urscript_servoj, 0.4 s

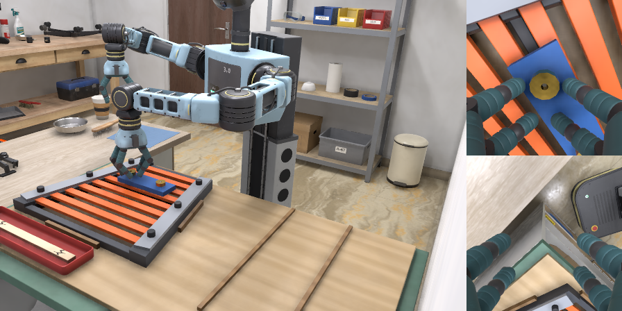R joints 112 64 -93 118 -74 100 75, 400 -241 198, 0 0 -100, -94 34 0, 60, tips 19 -38 131, 19 38 131, -19 37 131, -19 -38 131. L joints 88 33 -89 91 -92 91 -127, 503 119 76, 0 1 -100, -100 9 0, 33, tips 19 24 131, 19 -25 131, -19 -13 128, -19 14 128. Torso joints 657. Base. Camera 914 1173 587, -54 -75 -38, -82 57 4
servoj([1.9538, 1.1209, -1.6244, 2.0668, -1.2862, 1.7422, 1.3130]) # right
rq_move(118) # right
set_thumb([0.019, -0.038, 0.131]) # right
set_index([0.019, 0.038, 0.131]) # right
set_middle([-0.019, 0.037, 0.131]) # right
set_ring([-0.019, -0.038, 0.131]) # right
servoj([1.5390, 0.5744, -1.5522, 1.5930, -1.6083, 1.5796, -2.2106]) # left
rq_move(179) # left
set_thumb([0.019, 0.024, 0.131]) # left
set_index([0.019, -0.025, 0.131]) # left
set_middle([-0.019, -0.013, 0.128]) # left
set_ring([-0.019, 0.014, 0.128]) # left
set_torso([0.657])
set_base([0.000, 0.000, 0.0000])

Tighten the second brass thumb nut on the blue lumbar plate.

servoj([1.9511, 1.1221, -1.6264, 2.0688, -1.2896, 1.7388, 1.3131]) # right
set_index([0.019, 0.038, 0.132]) # right
set_middle([-0.019, 0.038, 0.131]) # right
servoj([1.5327, 0.5666, -1.5454, 1.6260, -1.5886, 1.6039, -1.0940]) # left
rq_move(176) # left
set_thumb([0.019, 0.025, 0.131]) # left
set_index([0.019, -0.026, 0.131]) # left
set_middle([-0.019, -0.025, 0.131]) # left
set_ring([-0.019, 0.025, 0.131]) # left
set_torso([0.659])
set_base([0.000, 0.000, 0.0004])
